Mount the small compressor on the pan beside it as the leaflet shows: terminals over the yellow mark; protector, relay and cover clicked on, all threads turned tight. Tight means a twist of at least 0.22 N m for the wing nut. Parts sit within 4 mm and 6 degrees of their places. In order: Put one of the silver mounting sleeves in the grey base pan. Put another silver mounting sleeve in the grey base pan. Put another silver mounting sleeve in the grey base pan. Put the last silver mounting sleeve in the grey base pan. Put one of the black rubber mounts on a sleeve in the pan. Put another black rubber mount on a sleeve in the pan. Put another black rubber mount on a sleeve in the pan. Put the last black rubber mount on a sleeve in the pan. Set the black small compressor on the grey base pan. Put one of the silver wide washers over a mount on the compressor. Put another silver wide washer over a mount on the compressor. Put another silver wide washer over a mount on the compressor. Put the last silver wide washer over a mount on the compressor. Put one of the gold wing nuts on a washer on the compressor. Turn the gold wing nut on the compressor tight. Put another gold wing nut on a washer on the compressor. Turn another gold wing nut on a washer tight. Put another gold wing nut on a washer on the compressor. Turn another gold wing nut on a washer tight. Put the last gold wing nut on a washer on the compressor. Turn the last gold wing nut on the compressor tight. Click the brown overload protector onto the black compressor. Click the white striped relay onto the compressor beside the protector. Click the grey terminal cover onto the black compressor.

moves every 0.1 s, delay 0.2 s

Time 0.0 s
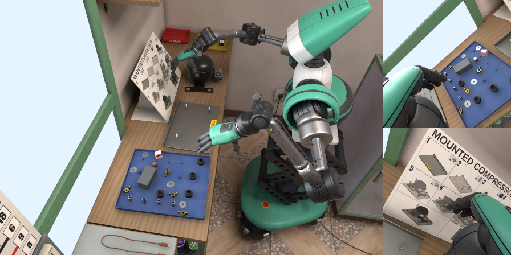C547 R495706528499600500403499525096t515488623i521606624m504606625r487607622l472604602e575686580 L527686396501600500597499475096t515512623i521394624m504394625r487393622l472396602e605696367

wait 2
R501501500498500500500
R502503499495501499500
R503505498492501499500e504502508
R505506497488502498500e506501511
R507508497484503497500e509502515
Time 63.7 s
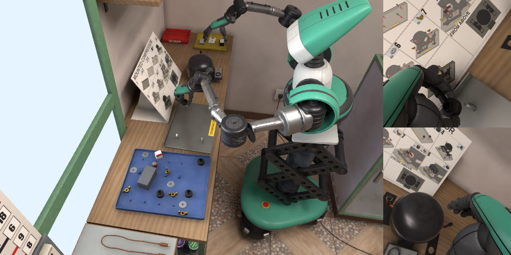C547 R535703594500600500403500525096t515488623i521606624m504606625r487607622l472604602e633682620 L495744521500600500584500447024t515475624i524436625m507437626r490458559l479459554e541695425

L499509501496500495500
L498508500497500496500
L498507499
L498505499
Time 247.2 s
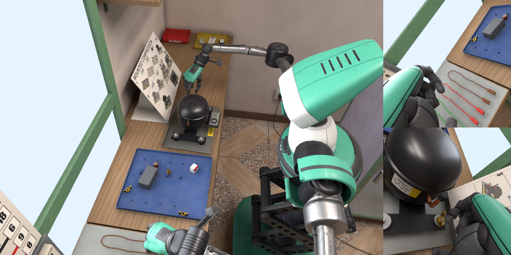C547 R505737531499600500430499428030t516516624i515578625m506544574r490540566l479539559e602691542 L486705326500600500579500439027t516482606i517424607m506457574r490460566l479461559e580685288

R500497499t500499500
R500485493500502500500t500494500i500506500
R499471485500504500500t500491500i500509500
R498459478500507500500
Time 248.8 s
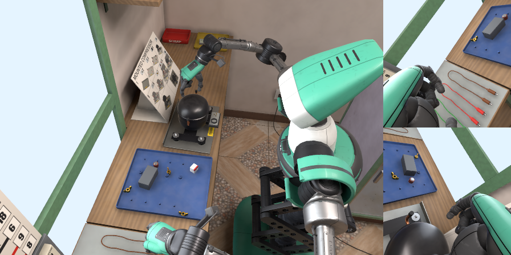C547 R502702486500600500411500454043t516507624i515586625m506544574r490540566l479539559e590685539 L486705326500600500579500439027t516482606i517424607m506457574r490460566l479461559e580685288

R497500442499508500500e463491481
R496500443499508500500
R496499443500508500500
R496501443500509500500
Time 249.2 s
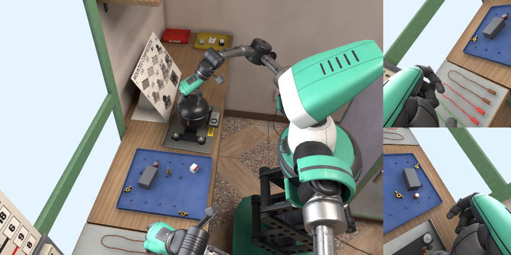C547 R501702463500600500406500465043t516507624i515586625m506544574r490540566l479539559e576681533 L486705326500600500579500439027t516482606i517424607m506457574r490460566l479461559e579686288

R496501443500509500500
R496505443500509500500e463488459
R497511444500508500500e467490458
R497518446500508501500e470495456
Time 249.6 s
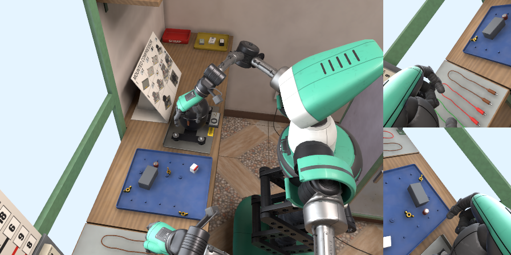C547 R499702440500600500403500477043t516507624i515586625m506544574r490540566l479539559e560677520 L486705326500600500579500439027t516482606i517424607m506457574r490460566l479461559e580685288

R497524449500509501500e473500455
R497531453500509501500e477505457
R497536456500509500500e480510458
R498538458499508500500e483512458
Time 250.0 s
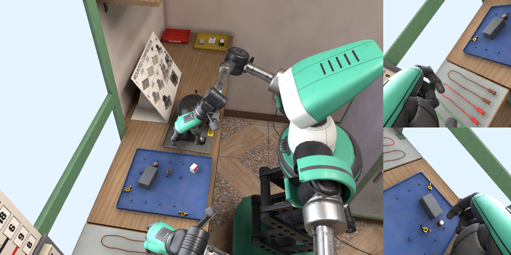C547 R498709418500600500401500488043t516507624i515586625m506544574r490540566l479539559e547675502 L486705326500600500579500439027t516482606i517424607m506457574r490460566l479461559e579686288

R498540459499508500500e486514458
R498540460500508501500
R498540460500508501500
R498540460500508501500
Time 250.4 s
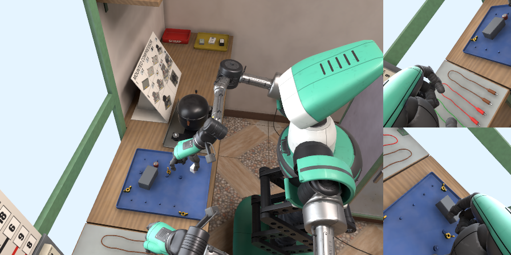C547 R497724401500600500400500500043t516507624i515586625m506544574r490540566l479539559e540679485 L486705326500600500579500439027t516482606i517424607m506457574r490460566l479461559e579686288

R497539461500508501500e498530453
R498536464500508500500e502530457
R499530470499506500500e505527464
R499517483499504501500e504516479
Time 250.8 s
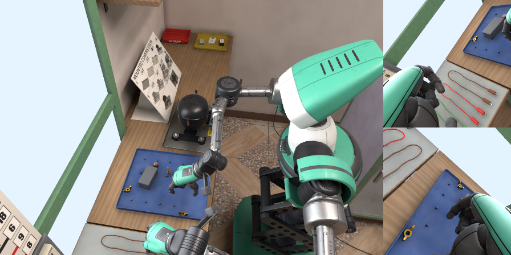C547 R495740384500600501401500512043t516507624i515586625m506544574r490540566l479539559e538688466 L486705326500600500579500439027t516482606i517424607m506457574r490460566l479461559e579686288

hold
R500501501
hold
hold
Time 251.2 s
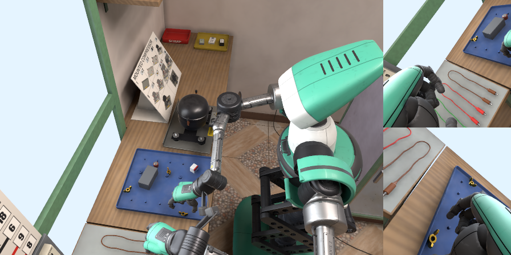C547 R495748376499600500402500518043t516507624i515586625m506544574r490540566l479539559e539695456 L486705326500600500579500439027t516482606i517424607m506457574r490460566l479461559e579686288

hold
R500506500501501499500t500504500i500496500
R499513500501503499500t500506500i500494500e503512495
R500517500e504519496
R500517500t500504500i500495500
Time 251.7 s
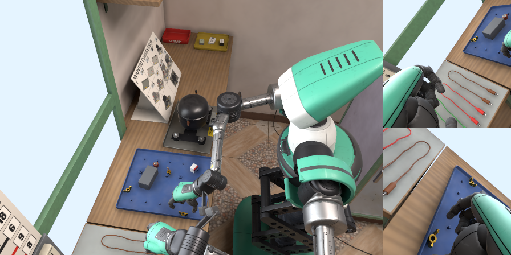C547 R495749376500600500402500518042t516508624i515586625m506544574r490540566l479539559e539696456 L486705326500600500579500439027t516482606i517424607m506457574r490460566l479461559e579686288

R500514500t500504500i500495500
R500510500i500495500
R500505500t500503500i500495500
Rt500504500i500496500
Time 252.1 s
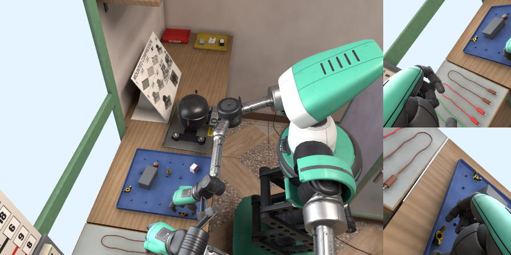C547 R495755376500600501402500520034t515513624i515580625m506544574r490540566l479539559e541702454 L486705326500600500579500439027t516482606i517424607m506457574r490460566l479461559e579685288

Ri500496500
Rt500504500i500496500
Rt500504500i500496500
Rt499504500i499496500
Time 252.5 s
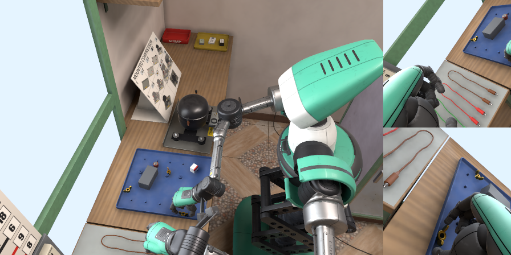C547 R495757376500600501402500520026t516518624i515573625m506544574r490540566l479539559e541702454 L486705326500600500579500439027t516482606i517424607m506457574r490460566l479461559e579685288

Rt499504500i499496500
Rt500502500i500498500
Rt500506499i501493499m500500498r500500498l500501498
Rt501508499i502492498m500500497r500500497l500500497
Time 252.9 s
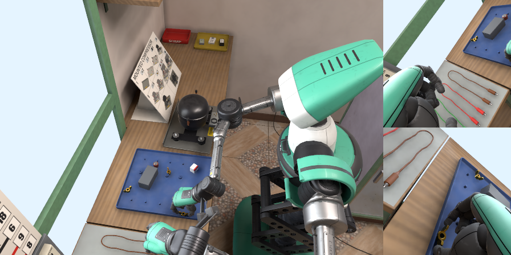C547 R495757376500600500402500520022t515521624i515571625m506544574r490540566l479539559e541702454 L486705326500600500579500439027t516482606i517424607m506457574r490460566l479461559e580685288

Rt501510499i501490498m500500497l501500497
R501496502500503500500m500500497r500500497l501500497
R502489504500507500500t501510498m500500497r500500497
R503486506500511500500m500500497l500500498
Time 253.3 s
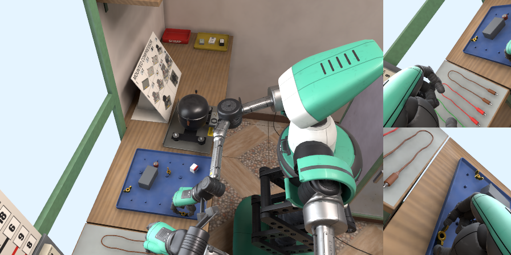C547 R495757376500600501402500520020t515521624i516570625m506544571r490540563l479539557e541702454 L486705326500600500579500439027t516482606i517424607m506457574r490460566l479461559e579685288

R504490508500515500500m500500497r500500497l500500498
R504495510500517500500
R504497511501518500500t500508498m500500497r500501497l500501498
R504498510501518499500
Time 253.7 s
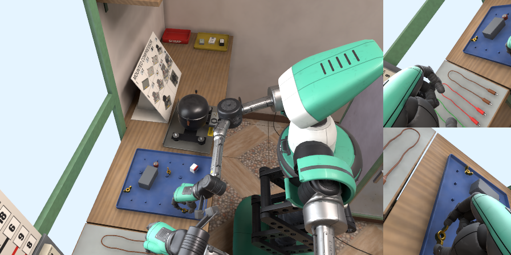C547 R496753378500600500405500531020t515522624i515570625m506544568r490540560l479539554e541701453 L486705326500600500579500439027t516482606i517424607m506457574r490460566l479461559e579685288

R505499510501518499500m500500497
R504505510500516500500
R504513508500513500500t501509499m500501498r499501499l500501499
R502516505501509500500e502505496
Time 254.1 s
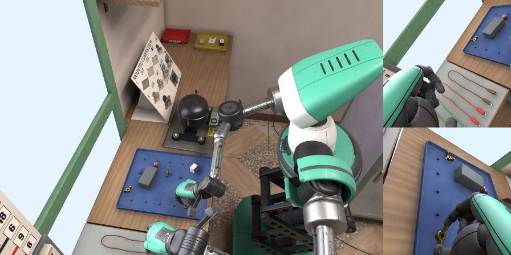C547 R497752383501600500417501556020t515522624i515570625m506544564r490541557l479540552e542703451 L486705326500600500579500439027t516482606i517424607m506457574r490460566l479461559e579685288

R501509502
Rr500502499l500501499
hold
hold
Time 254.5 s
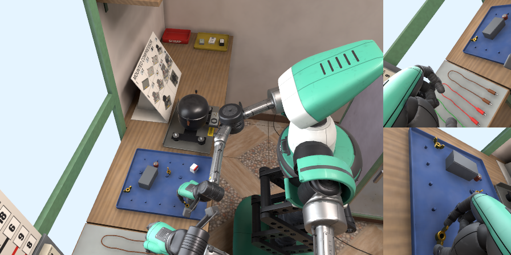C547 R498757385501600501426500567021t515522624i515570625m506545563r490542557l478541551e542705449 L486705326500600500579500439027t516482606i517424607m506457574r490460566l479461559e579686288

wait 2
Rt500505499i501495499
Rt500501500i500500501
Rt500499500i500501500
Rt500498500i500502500
Rt500498500i500502499
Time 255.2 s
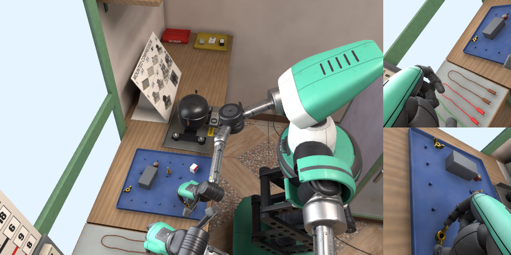C547 R498757385501600501426500567022t515521625i515571626m506545563r490543556l478542551e542705449 L486705326500600500579500439027t516482606i517424607m506457574r490460566l479461559e579686288

Rt500497500i500503500
Rt500492500i500509500m500499504r500498504l500498503
Rt500494500i500508500m500499506r500499503l500499503
Rr500498507l501498506
Rm500500506r500500504l501499503
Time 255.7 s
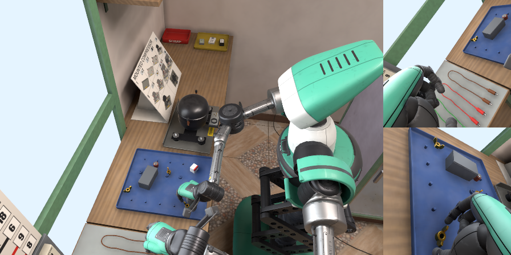C547 R498757385501600501426500567028t515517625i515575626m506545563r490543556l478542551e542705449 L486705326500600500579500439027t516482606i517424607m506457574r490460566l479461559e579686288

Rm500500506r500500504
Rr500500502l500500502
R500493500500498500500r500500502l500500503
R500482500500495500500t500501500m500500501l500500502
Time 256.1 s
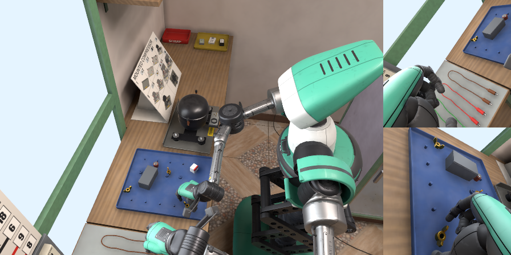C547 R498757385501600501426500567034t515513625i515581625m506544571r490541563l478540556e542705449 L486705326500600500579500439027t516482606i517424607m506457574r490460566l479461559e579686288

R500478500499490500500r500500502l500500502
R501485500499485500500r500499501
R501493501500482500500r500499501l501500501
R500498500500481500500
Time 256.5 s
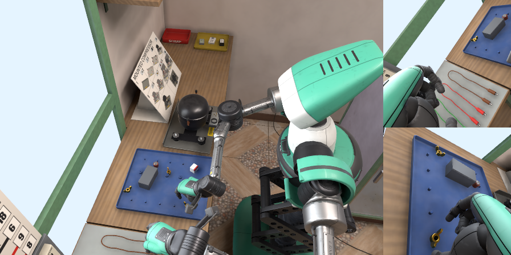C547 R498751385501600500420500559034t515513625i515581625m506544574r490541565l478539559e541702451 L486705326500600500579500439027t516482606i517424607m506457574r490460566l479461559e579686288

R500499500500480500500
R500499500500480500500
R500499500499480500500e497494519
R500499500499481500500
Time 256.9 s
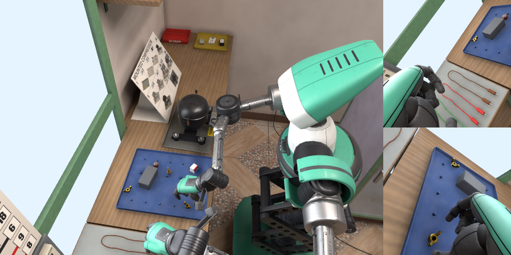C547 R498750385500600501407500536034t515513625i515581625m506544574r490540566l479540559e540701459 L486705326500600500579500439027t516482606i517424607m506457574r490460566l479461559e579686288

R500499501499481500500
R501499500500480500500
R500499500500480500500
R500499500500481500500
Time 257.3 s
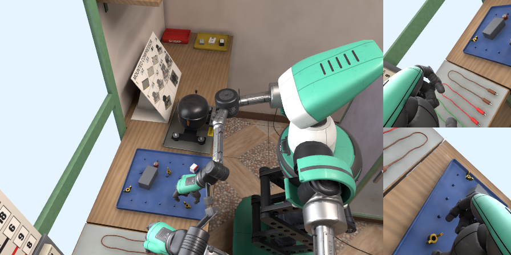C547 R498750385500600501400500510034t515513625i515581625m506544574r490540566l479540559e539699466 L486705326500600500579500439027t516482606i517424607m506457574r490460566l479461559e579686288

R500499500499481500500
R501499500499480500500
R500499501499480500500e501497517
R500499501499481500500
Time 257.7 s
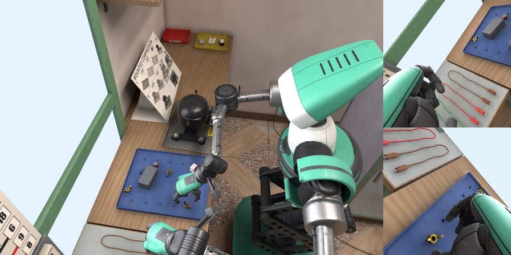C547 R498749385500600501402500482034t515513625i515581625m506544574r490540566l479540559e539699473 L486705326500600500579500439027t516482606i517424607m506457574r490460566l479461559e579686288

R500499500500481500500
R501499500500481500500
R500499500499480500500
R500499501499480499500
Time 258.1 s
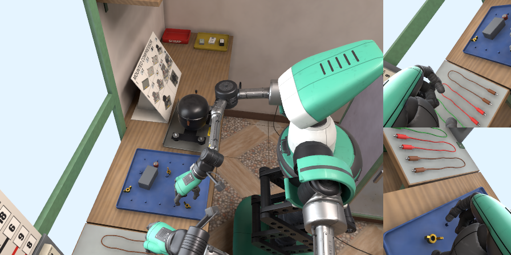C547 R498749385500600501409500459034t515513625i515581625m506544574r490540566l479540559e539699479 L486705326500600500579500439027t516482606i517424607m506457574r490460566l479461559e579686288

R500499501499481500500
R500499500500481500500
R500499500500485500500e501498505
R500499500499492500500
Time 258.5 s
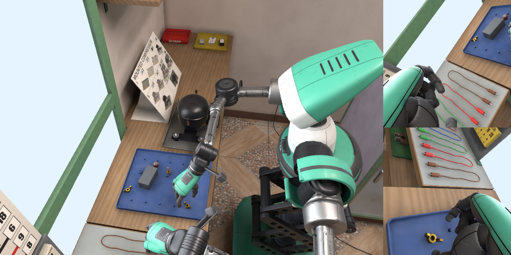C547 R499749385499600500425500434034t515513625i515581625m506544574r490540566l479540559e540699483 L486705326500600500579500439027t516482606i517424607m506457574r490460566l479461559e579686288

hold
hold
hold
hold
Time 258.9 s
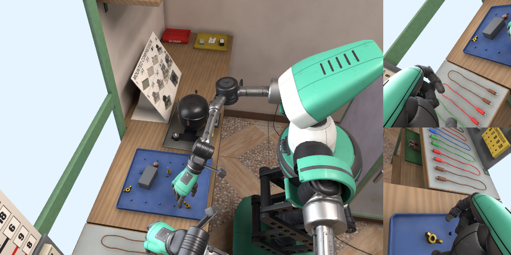C547 R498749385500600500433499426034t515513625i515581625m506544574r490540566l479540559e540699485 L486705326500600500579500439027t516482606i517424607m506457574r490460566l479461559e579686288

hold
R501500500501500500500
R501501501
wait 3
R501506499t500505500i500495500
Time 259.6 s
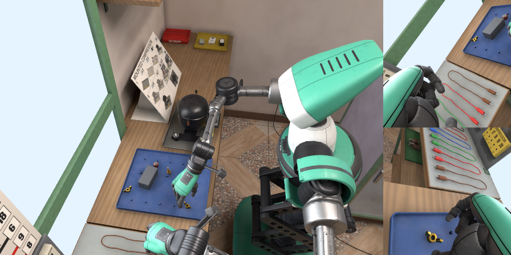C547 R499749385500600501433500426034t515513625i515581625m506544574r490540566l479540559e540699485 L486705326500600500579500439027t516482606i517424607m506457574r490460566l479461559e579686288

R501513499499500499500
R501518499i500495500
R501518500t500504500i500495500
R501515499t500504500i500495500
R501511500t500504500i500495500
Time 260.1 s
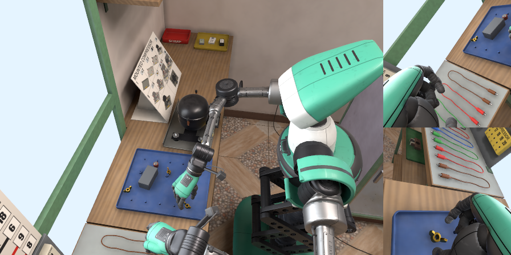C547 R499754385501600500433500426027t515518625i515576625m506544574r490540566l479540559e541701485 L486705326500600500579500439027t516482606i517424607m506457574r490460566l479461559e579686288

R500506500t500504500i500495500
Rt500505500i500495500
Rt500505500i500495500
Rt500505500i500495500
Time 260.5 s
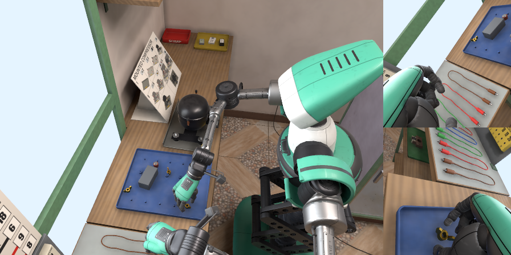C547 R499758385501600500433500426020t515522625i515571626m506544574r490540566l479540559e541704484 L486705326500600500579500439027t516482606i517424607m506457574r490460566l479461559e579686288

Rt500505500i500494500
Rt499505500i500494500
Rt499505500i500494500
Rt500505500i501494500
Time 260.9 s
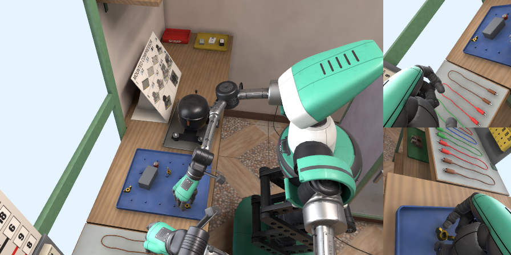C547 R499758385501600500433500426012t516528625i515565626m506544574r490540566l479540559e541704484 L486705326500600500579500439027t516482606i517424607m506457574r490460566l479461559e579686288

Rt500505500
Rt501504498i501495498
Rt501507497i501493497m500500497r500500497l500500497
R501492504500501500500
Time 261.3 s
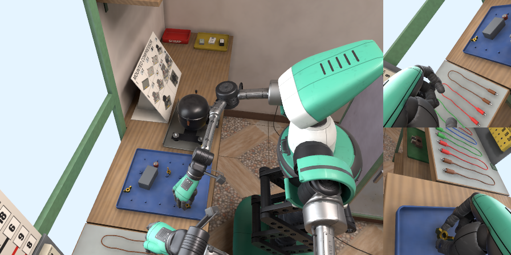C547 R499758385500600500433500426005t515531625i516560626m506544574r490540566l479540559e541704484 L486705326500600500579500439027t516482606i517424607m506457574r490460566l479461559e579686288

R502478510500502500500t501509498i501491498m500500497r500500497e500487510
R504464519500505500500m500500497r500500497l500500498e502480519
R506457528500508500500t500509498m500500497l500500498e505478526
R507455535500510500500t500510498i501490497m500500497r500500497l501501498e508479531
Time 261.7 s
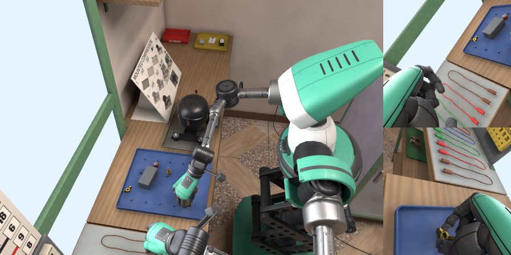C547 R499755386500600500432500427004t515532624i516559625m506544571r490540563l479540557e541702486 L486705326500600500579500439027t516482606i517424607m506457574r490460566l479461559e579686288

R507455538500510500500t501511497m500500497r500500497l501501498e510478531
R507455538500510499500m500500497l500501498
R507454538501510499500m500500497r500501498l500500498
R508455538501511499500
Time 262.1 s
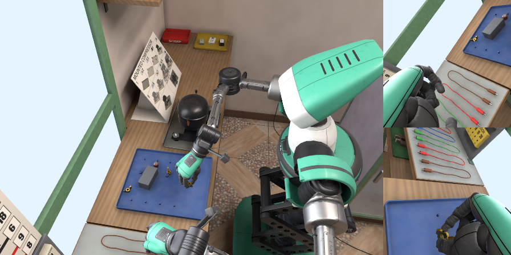C547 R502738399500600499423499436004t515533625i516559626m506544568r490540560l479540554e544693498 L486705326500600500579500439027t516482606i517424607m506457574r490460566l479461559e579685288

R508456539501511499500i502489496m500500497r500501498l500501498
R508459541500511499500e519480527
R509463545500511499500
R510470550501511499500m500501499r499501499
